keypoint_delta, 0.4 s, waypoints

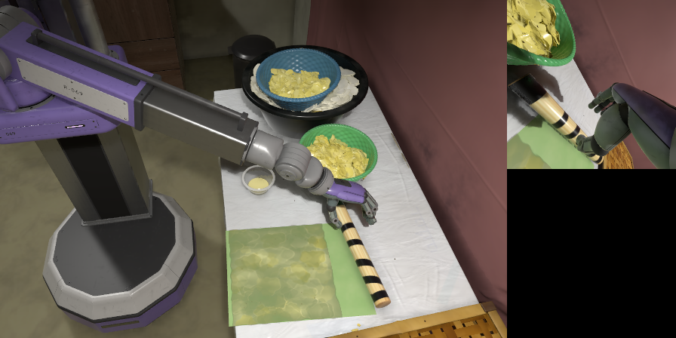R 226 830 545, 23 90 -37, 97 -16 20, 54, tips 15 13 122, 21 82 123, 4 83 123, -13 82 120, -28 84 106. Camera 920, -1 76 65, 100 2 0

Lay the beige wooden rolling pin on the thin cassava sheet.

R502503497504499495510496504t500500500i500501500m500500500r500500500l500500500
